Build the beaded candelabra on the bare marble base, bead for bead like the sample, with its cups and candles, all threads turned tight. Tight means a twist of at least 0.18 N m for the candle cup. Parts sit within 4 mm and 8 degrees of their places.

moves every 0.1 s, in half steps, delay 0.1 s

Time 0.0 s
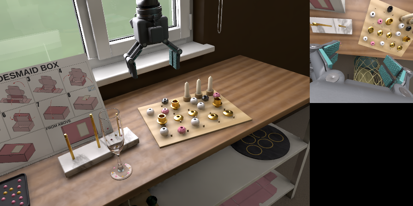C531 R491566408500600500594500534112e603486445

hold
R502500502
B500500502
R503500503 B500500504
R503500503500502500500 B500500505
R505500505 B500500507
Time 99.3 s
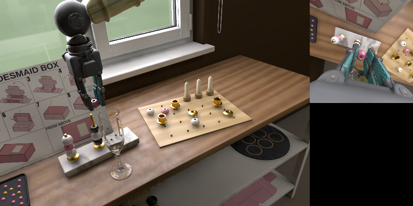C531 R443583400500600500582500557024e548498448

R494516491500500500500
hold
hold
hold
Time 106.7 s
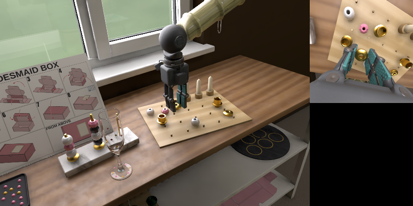C531 R502607431500600501588500547033e603505476

R414460453
R414460453498496502500
R414460451498494502500
R414460451500494502500e421490468
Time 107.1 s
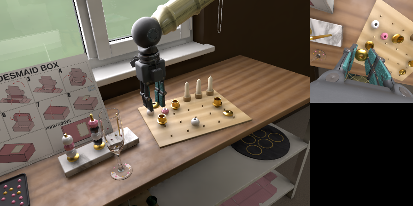C531 R485599422500600500587500550033e589502472

R414460453500496500500
R414460453500496500500
R416460453500494502500
R416460453500494502500
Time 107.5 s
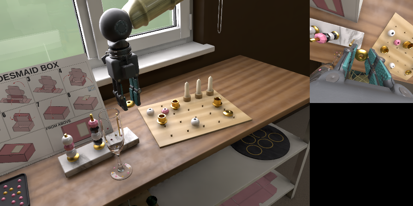C531 R466590412501600500585499553033e571499464

R416460455500496502500
R419466456500496502500
R430480460
R444498467
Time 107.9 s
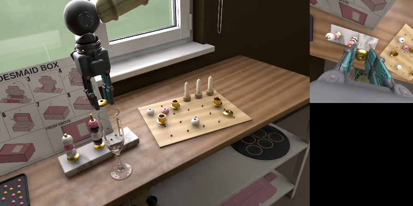C531 R448583402500600500583500556033e555497454

R466516483
R484526493
R498520498
R500508498
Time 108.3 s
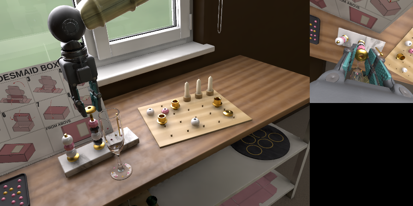C531 R442586399500600500583500556033e547500448

hold
hold
hold
hold
R502502500
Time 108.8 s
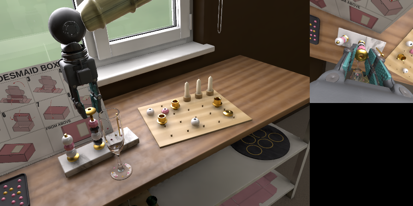C531 R442587399500600500583500556033e547500448

R502504500
R500508500
R500510500
R500510498
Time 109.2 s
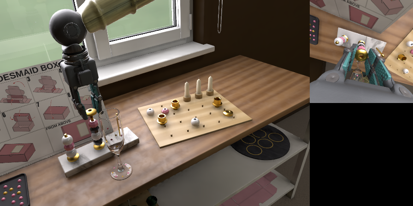C531 R442588399500600500583500556033e547501448

R500510498
R500510500
R502512500
R502512500
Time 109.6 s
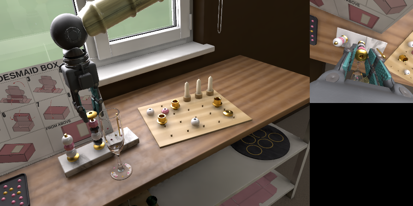C531 R442591399500600500583500556033e547502448

R500512500
R500510500
R500506500
hold
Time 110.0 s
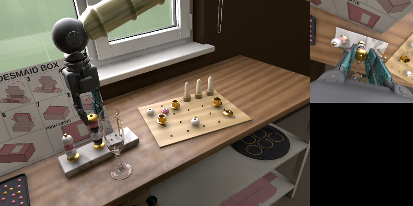C531 R442593399500600500583500556033e546503448

hold
R500500500500500500512
hold
hold
hold
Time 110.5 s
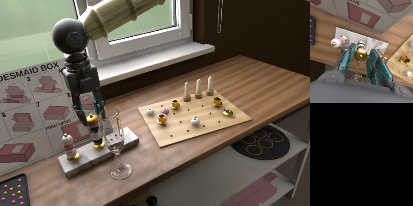C531 R442593399500600500583500556045e546503448

hold
hold
R502476500
R508456500
R524450507
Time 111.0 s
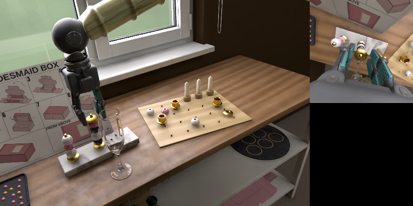C531 R442591399500600500583500556045e547502449

R542460513
R562482523500502500500
R580508530500506498500
R593520533500506498500
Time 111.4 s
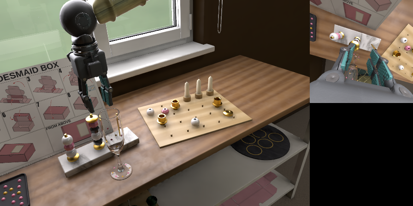C531 R451583402499600500583501556045e555497453

R596524535500506498500
R598526536500506498500
R597526534500506498500
R597526534500506500500
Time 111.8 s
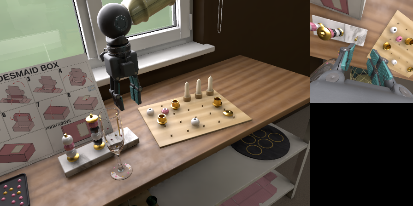C531 R471588409500600500586500552045e573496464

R597526534500506500500
R598526536500506498500e592512535
R597526534500506498500e591518531
R597526534500506498500e592518527
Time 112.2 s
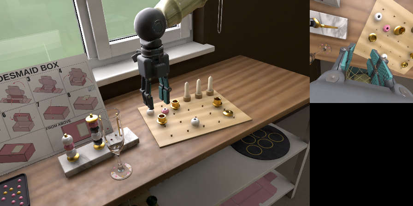C531 R493594417499600500588501548045e593498472

R598526536500506498500e597516524
R597526534500506498500e598518520
R597526534500506498500e599520515
R596524535502506498500e603524512
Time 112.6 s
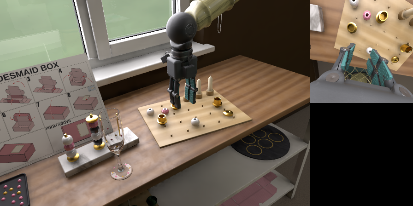C531 R517601425499600500590501543045e620503478

R595524533502506498500e606524508
R597526532500506498500
R596526535500506500500
R591528533
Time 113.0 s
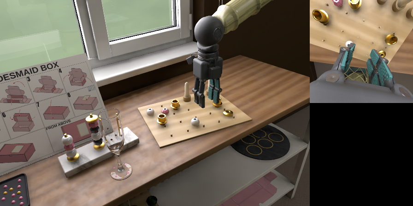C531 R539607433500600500592500539045e645509478

R582526527
R557524518
R533524511
R515514505
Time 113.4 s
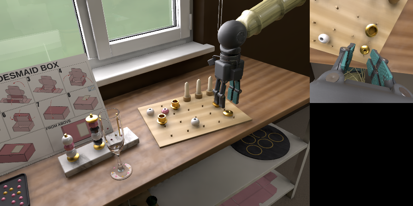C531 R554612438499600500593501538045e661514476

R504504501
hold
hold
hold
hold
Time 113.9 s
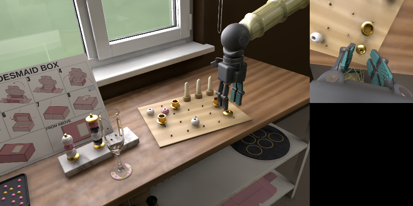C531 R555614439500600500593500538045e662515476

hold
R498498498
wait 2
R500500500
hold
R500504498
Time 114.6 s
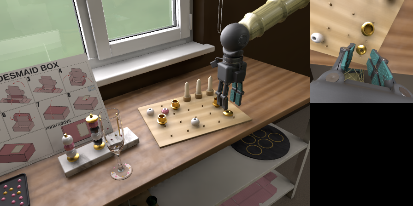C531 R555614439500600500593500538045e661515476

R500522498
R500542498
R500546500e485520505
R500538500e489518505
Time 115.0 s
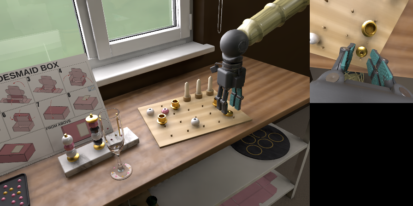C531 R555620438500600500592500538045e659516477

R500520498
hold
hold
R500498500500500500475
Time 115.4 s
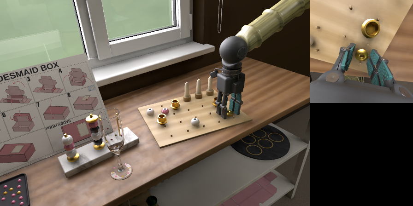C531 R555624438500600500593500538045e658518477

R500500500
hold
hold
hold
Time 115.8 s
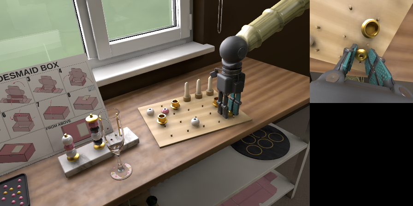C531 R555624439500600500593500538033e658518477

hold
R495480497
R485460495
R459452489
R432454478500498498500
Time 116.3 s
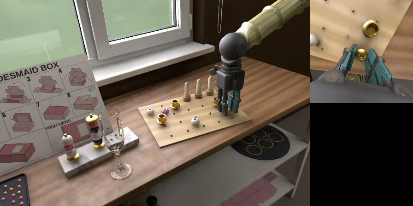C531 R553619438499600500593501538033e658516477

R412460474500494498500e400468510
R402466472500494500500e389472506
R401470468500494502500e390472501
R399470469500492502500e393474497
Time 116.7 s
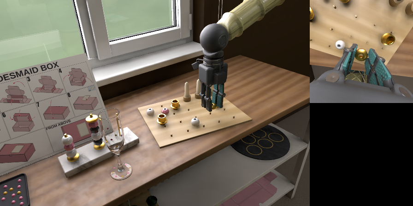C531 R533610432501600500591499541033e631507479

R399470471500492502500
R399468471500492502500
R399468469500492500500
R399468469500494500500
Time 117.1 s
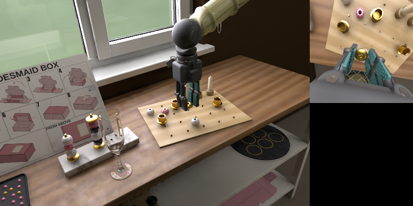C531 R514604427500600501589500546033e613503477

R399470469500494502500
R399468471498492502500e415492476
R399468471500492502500e414496472
R399470471500492502500
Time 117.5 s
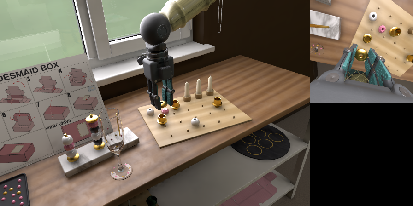C531 R492597420501600500586499551033e592499472

R399470469500492502500
R403472470500494502500
R414486474
R432502480500498502500
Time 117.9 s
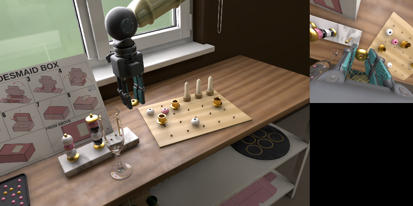C531 R467590413500600500583500556033e568498462

R459520489
R480528494
R496520499
R500508500
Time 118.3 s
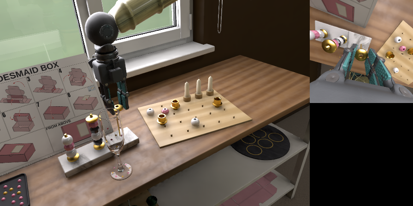C531 R459594410500600500583500556033e563501460

hold
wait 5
R502500500
hold
hold
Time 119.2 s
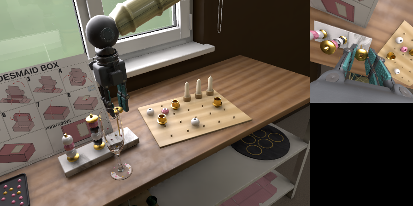C531 R459595410500600500583500556033e563501460

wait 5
R500500498
R500504498
R500508498
R500512500
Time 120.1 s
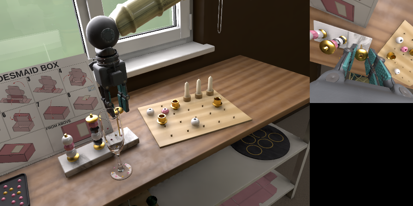C531 R459595410500600500583500556033e563502460

R502510500
hold
R500500498
hold
